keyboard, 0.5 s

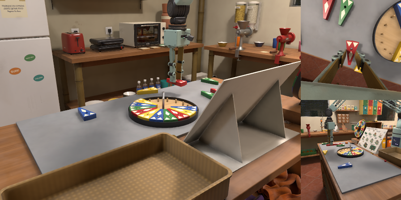R 131 327 1261, 0 100 1, -66 1 -75, 39. Base. Camera 431, 0 34 94, 100 1 0

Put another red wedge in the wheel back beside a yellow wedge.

> a32 r6 s48 q41 x11
